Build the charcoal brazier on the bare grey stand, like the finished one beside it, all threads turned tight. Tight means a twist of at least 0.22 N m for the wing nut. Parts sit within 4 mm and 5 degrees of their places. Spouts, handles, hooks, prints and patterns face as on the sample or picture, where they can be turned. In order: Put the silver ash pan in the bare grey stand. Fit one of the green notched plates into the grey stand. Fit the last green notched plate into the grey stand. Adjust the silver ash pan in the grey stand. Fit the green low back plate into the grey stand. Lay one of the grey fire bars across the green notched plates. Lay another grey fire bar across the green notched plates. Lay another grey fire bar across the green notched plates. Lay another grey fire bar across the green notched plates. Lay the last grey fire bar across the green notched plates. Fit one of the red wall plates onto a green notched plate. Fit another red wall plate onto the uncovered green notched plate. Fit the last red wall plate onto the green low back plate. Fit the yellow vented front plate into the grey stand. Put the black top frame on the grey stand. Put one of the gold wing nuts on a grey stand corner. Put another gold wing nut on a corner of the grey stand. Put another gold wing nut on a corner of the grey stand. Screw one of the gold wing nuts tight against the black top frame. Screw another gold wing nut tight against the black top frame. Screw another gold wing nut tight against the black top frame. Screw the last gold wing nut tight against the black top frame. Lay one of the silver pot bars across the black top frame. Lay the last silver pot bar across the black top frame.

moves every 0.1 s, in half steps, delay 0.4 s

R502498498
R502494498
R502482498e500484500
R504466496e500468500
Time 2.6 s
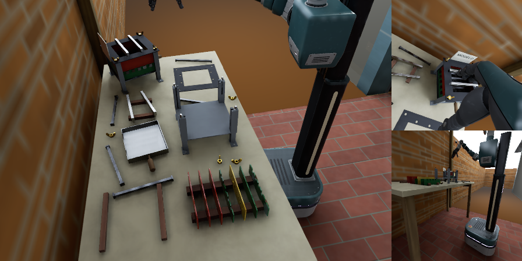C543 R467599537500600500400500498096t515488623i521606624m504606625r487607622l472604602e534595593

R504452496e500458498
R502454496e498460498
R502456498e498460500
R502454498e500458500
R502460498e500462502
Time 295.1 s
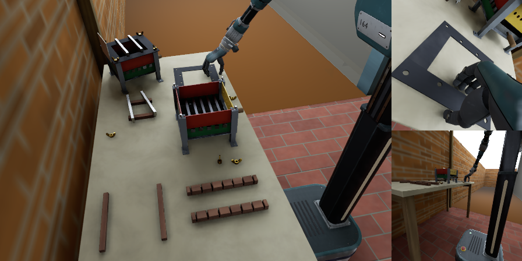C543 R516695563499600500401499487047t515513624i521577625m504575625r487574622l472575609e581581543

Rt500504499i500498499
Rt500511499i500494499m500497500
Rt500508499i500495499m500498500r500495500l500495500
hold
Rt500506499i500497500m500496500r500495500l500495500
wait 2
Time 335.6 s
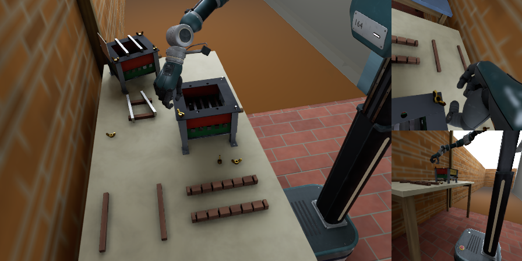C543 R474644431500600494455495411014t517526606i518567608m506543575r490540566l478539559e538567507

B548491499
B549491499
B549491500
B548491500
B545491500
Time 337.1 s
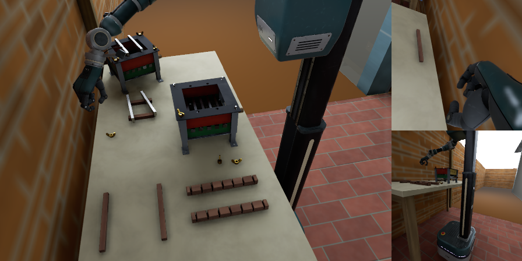C543 R408644432501600494455495411014t517526606i518567608m506543575r490540566l478539559e473566509

hold
hold
hold
hold
R504504500500508500500
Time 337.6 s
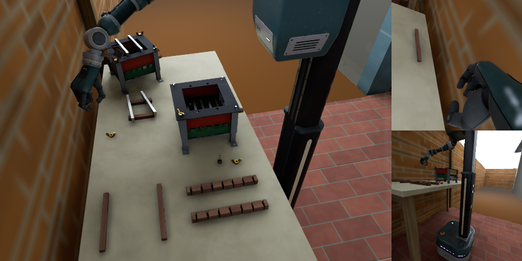C543 R407643432500600494455495411014t517526606i518567608m506543575r490540566l478539559e471566508

R504514504500516500500
R501522508502526500500
R501526512502532500500
R501528510502536500500
R503530512502536500500
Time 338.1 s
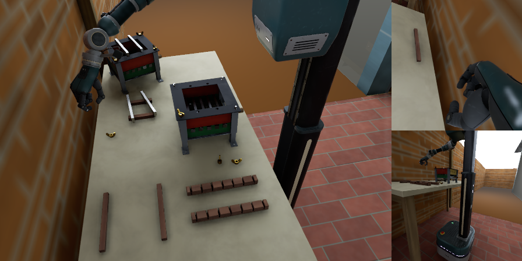C543 R407644432501600494453495412014t517526606i518567608m506543575r490540566l478539559e471566508

R503528510502536500500
R503528508502534500500
R503528508500536500500
R503530514500538500500e521588542
R499530516502538500500e518578526
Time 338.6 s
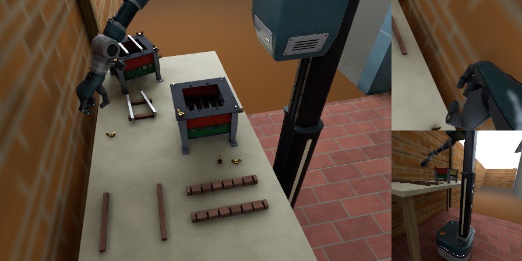C543 R406652435499600496430496428014t517526606i518567608m506543575r490540566l478539559e469558505

R499530514502538500500e510554505
R500528506502536502500e504540494
R501532508502536500500e503540490
R499530512500536500500e501534488
R499530514500536500500
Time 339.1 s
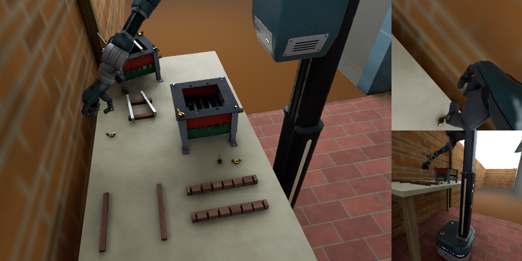C543 R406660439499600497411498455014t517526606i518567608m506543575r490540566l478539559e471568508

R501530512502536500500
R501530512502536500500
R499530510502536500500
R501530512502538498500
R501530512500536498500
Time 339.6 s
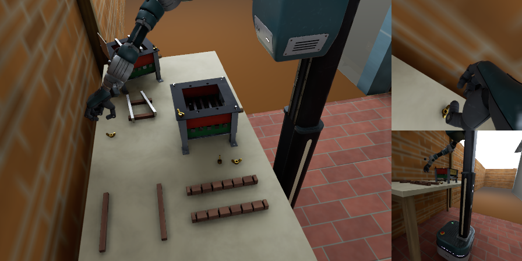C543 R405668443498600498401498487014t517526606i518567608m506543575r490540566l478539559e472578505

R499530514500536500500e497522468
R499530512502536500500
R501530512502536498500
R501532512502536498500
R499530512500536500500
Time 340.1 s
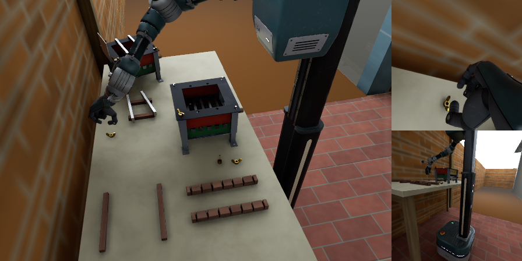C543 R404677446499600499402499522014t517526606i518567608m506543575r490540566l478539559e472586500

R501528512500536500500
R501526512502534500500
R499522508502528500500
R502516504500520500500
R502508504500510500500
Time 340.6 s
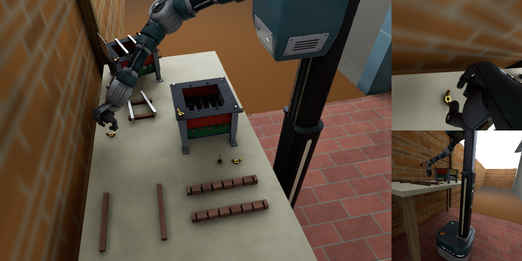C543 R404686450500600500415500553014t517526606i518567608m506543575r490540566l478539559e472593490

hold
hold
R502498498500500500500
hold
R504512496
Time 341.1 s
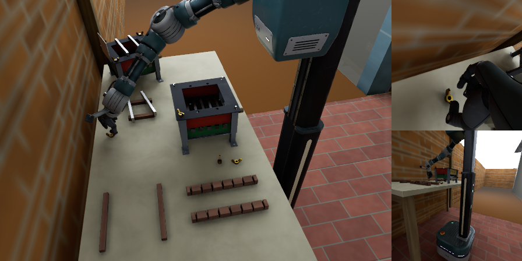C543 R403691453500600500429500570014t517526606i518567608m506543575r490540566l478539559e473598483

R506530495
R506538495500498500500
R504536498
R504524498e504512476
hold
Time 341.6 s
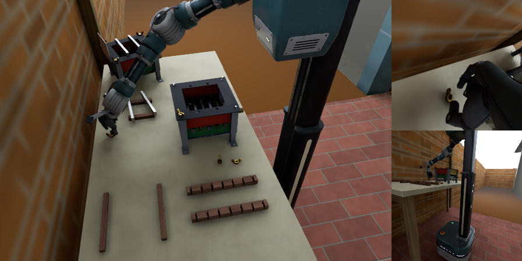C543 R404693452500600500429500571014t517526606i518567608m506543575r490540566l478539559e473599483

R502500498i499501500
hold
Rt500502500i499499501
Rt500505500i500496501
R502498500
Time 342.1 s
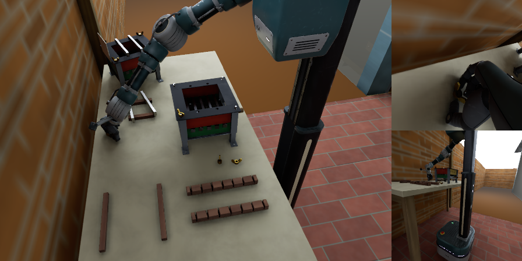C543 R404700452500600500429500570014t517526606i517567607m506543575r490540566l478539559e475603477

R504498498i500495500
Rt500502500i500495500
Ri500495500
Rt500502500i500495500
Rt500499500i500499500
Rt501501499i501499499m500501498r500501498l501500499
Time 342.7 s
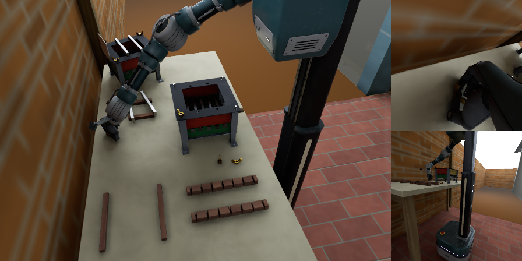C543 R404700452500600500429500570006t517531606i518563608m506543574r490540566l478539559e475603478

Ri500499499m500500497r500500497l501500497
Rt500503499i500497499m500500497
Rt500502499m500500497r500500497
Rm500500497l500501498
Rr500501498
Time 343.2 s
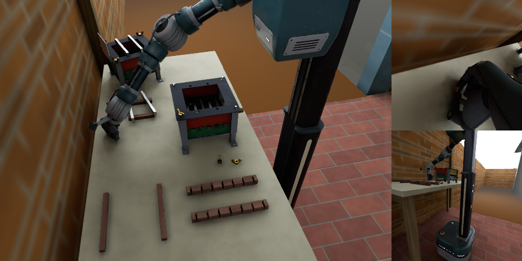C543 R404700452500600500429500570005t517531606i519560608m506544573r490540565l479539559e475603478

hold
hold
R504476500500498500500
R510456503500494500500
R521452508500482500500
R535464513500470500500
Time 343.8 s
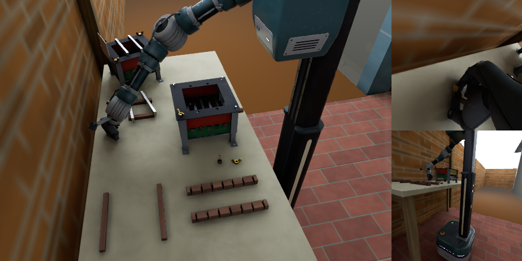C543 R404700452500600500429500570003t518533606i518559608m506543569r490540561l478540555e475603478

R541468515500464500500e502464576
R543470514500462500500
R543468514500462500500
R543468514500464500500
R543470514500464498500
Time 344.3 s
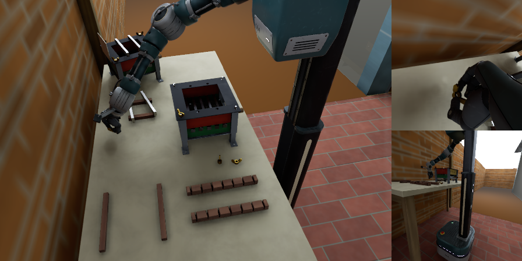C543 R408691454500600500420500560003t518533606i518559608m506543569r490541561l478540555e474596491

R541468513500462498500
R541468515498462500500e521464558
R543470516498462500500e522462554
R543470514500462500500
R541468513500462500500
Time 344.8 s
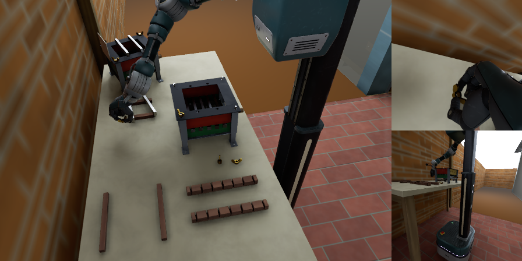C543 R419683458500600501404500530003t518533606i518559608m506543569r490541561l478540555e477587510

R541468513500464500500
R541468513500464500500
R543470514500462498500
R543470514500462498500
R541468513498464500500
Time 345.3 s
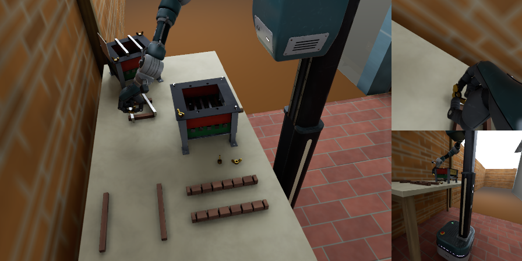C543 R429675462500600500400500494003t518533606i518559608m506543569r490541561l478540555e484578524

R541468513498464500500
R541470513500462500500
R541470513500462500500e539470533
R541468513500462498500e544480532
R543468514500462498500e542476529
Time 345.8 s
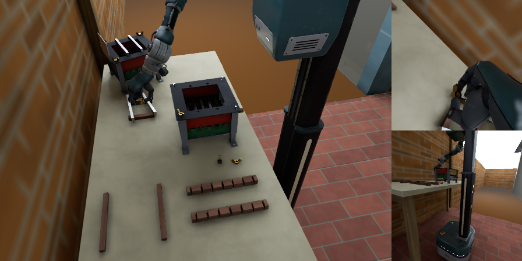C543 R440667466500600500408500461003t518533606i518559608m506543569r490541561l478540555e493570536

R541470513500462500500e538476525
R541472513500462500500e536476523
R543474514502462500500e538486521
R543474512502462500500e542494521
R543480512500462500500e545506518
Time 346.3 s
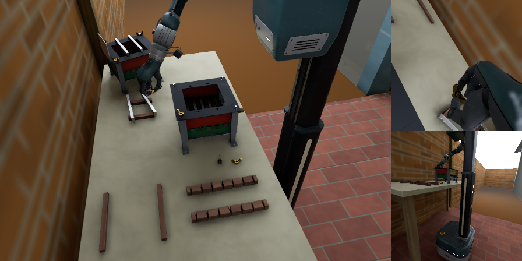C543 R451659471501600500427501431003t518533606i518559608m506543569r490541561l478540555e503563544

R543482512498460500500e543510516
R543490512500462500500e535510511
R539494511500464500500
R531502509500472500500
R522506506500480500500
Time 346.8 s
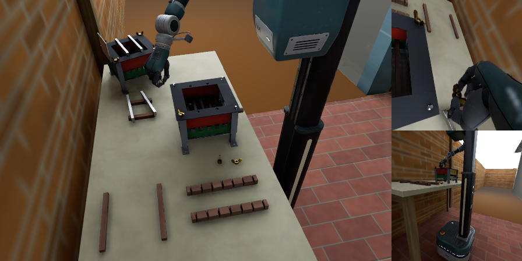C543 R461652475500600501455501411003t518533606i518559608m506543569r490541561l478540555e514560550

R512504501
R506500498500496500500
hold
hold
R502500498500504500500
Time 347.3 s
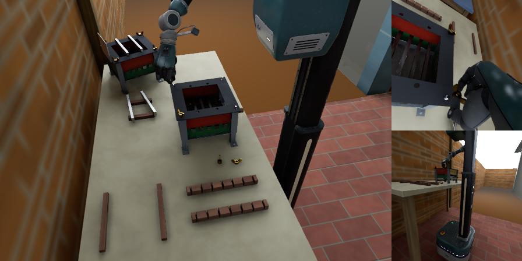C543 R470651478500600501481501402003t518533606i518559608m506543569r490541561l478540555e520561552

R504502498498508500500
R506502498498508500500
R506502498498508502500
R504502498498508502500
R504502498498508502500
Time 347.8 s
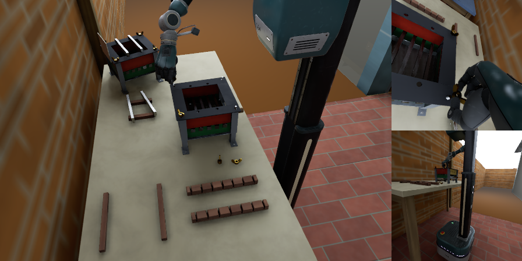C543 R470652478500600500482500402003t518533606i518559608m506543569r490541561l478540555e520561552

R504504498498508502500
R504506498498508502500
R504510498
R504514496
R502518496
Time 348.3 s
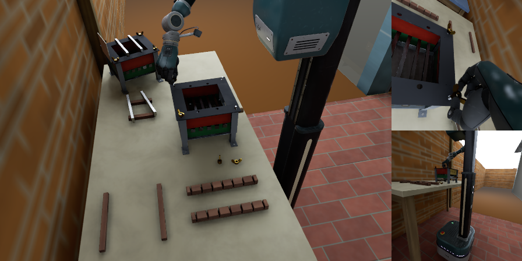C543 R471652478499600498475498403003t518533606i518559608m506543569r490541561l478540555e523562553

R502518498
hold
R504502498500500500500
hold
hold
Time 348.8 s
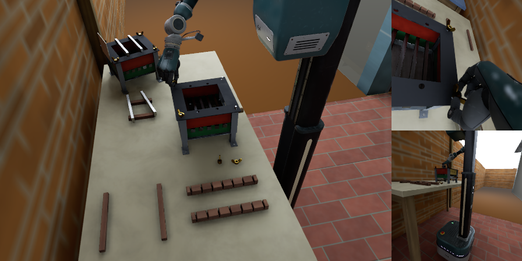C543 R471656478498600497471497404003t518533606i518559608m506543569r490541561l478540555e522562553

R502500498500508500500
R502500498500514500500
R502500498500520500500
R502500498500522500500
R502500496500520500500
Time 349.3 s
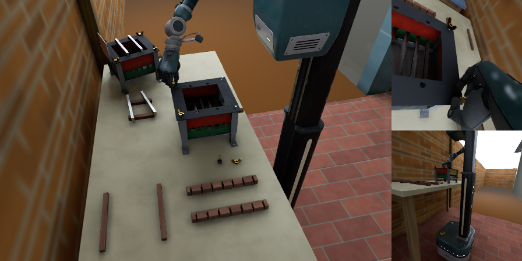C543 R471657478498600497471497404003t518533606i518560608m506543569r490541561l478540555e521562552

R504500496500514500500
R504500496500508500500
hold
hold
hold
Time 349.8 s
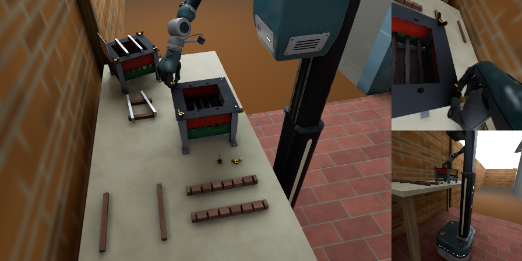C543 R471657479498600497456496410003t518533606i518559608m506543569r490541561l478540555e523562553

Ri500498499
Ri500499500
Rt500499500i500501500
Rt500498500i500502500
Rt500497500i500503500
Rt500496500i500503500
Rt500495501i499506500m500500502r500500502l500500501
Rm500500503l500500502
Rm500501505r500500502
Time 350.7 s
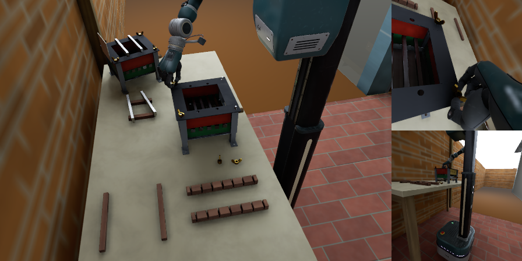C543 R471657479498600497453496412005t517532606i518561608m506543569r490541561l478540555e524562553

Rm500501506r500500502l500500502
Rr500500502
Rm500501506r500500502
Rm499500505r500500502
Rl501499501
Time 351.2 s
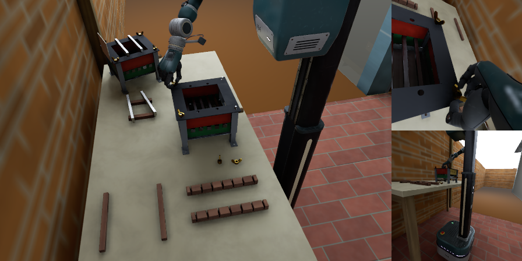C543 R471657479498600497453496412014t517526606i517567608m506543570r490540563l478540557e524562553

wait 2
Rl500499501
R504500494
Rm501499499
hold
Rm500499498
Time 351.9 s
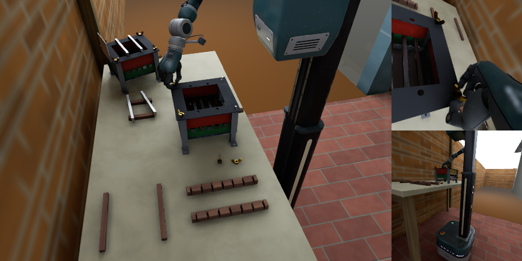C543 R471657479498600497453496412014t517526606i517568608m506544577r490540566l479540559e524562553

Rm500500498
R504496496m500500498
R504484496m500500498
R502468496m500500498
R502456496
R502450498m500501500
R502454496m500500501
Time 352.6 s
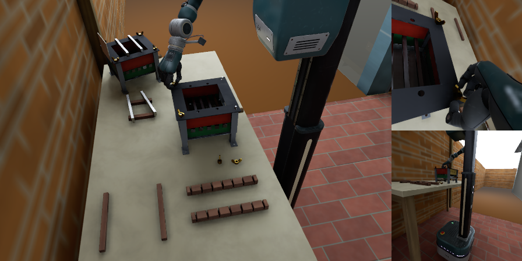C543 R471657478498600497453496412014t517526607i517568608m506543575r490540566l478539560e524562553

R502464496
R502480496
R502492496
hold
hold
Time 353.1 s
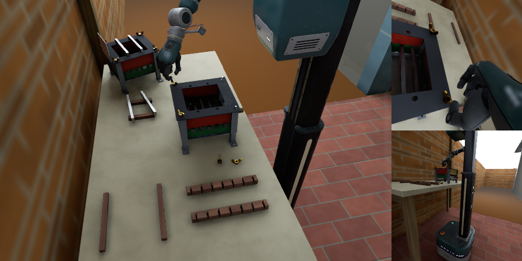C543 R472646478498600497453496412014t517526607i517568608m506544574r490540566l478539560e530561555

hold
hold
B498501500
B493506500
B487512500
B480519500
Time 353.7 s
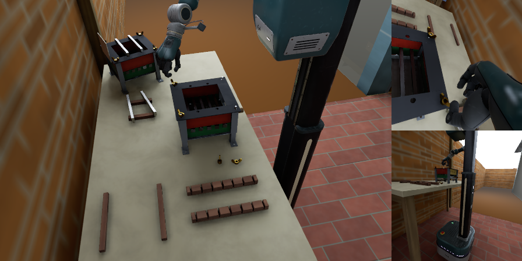C543 R471644478498600497453496412014t517526607i517568608m506543574r490540566l478539560e532561555

B473524501
B467530501
B462534501
B457538501
B454541501
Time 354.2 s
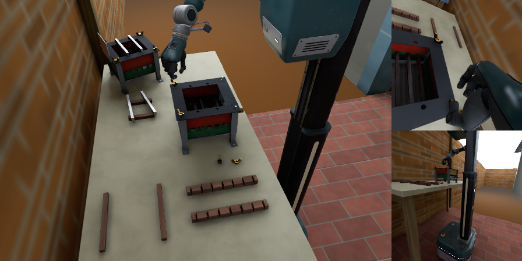C543 R478644474498600497453496412014t517526607i517568608m506543574r490540566l478539560e538561552

B451544501
B449546501
B448546501
B448546501
B449546501
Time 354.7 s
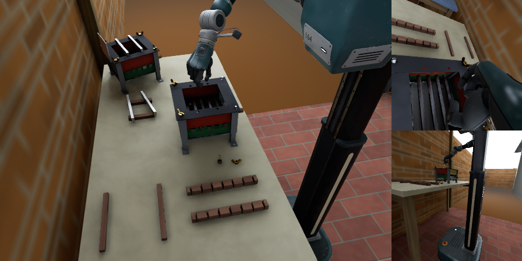C543 R504644458498600497453496412014t517526607i517568608m506543574r490540566l478539560e561561537

B451545502
B454542501
B457538501
B462534501
B467530501
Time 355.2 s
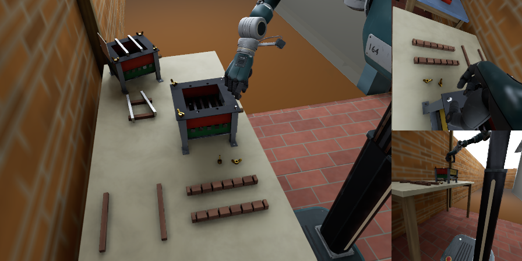C543 R536644438498600497453496412014t517526607i517568608m506543574r490540566l478539560e592561517

B473525501
B479519501
B485513500
B492507500
hold
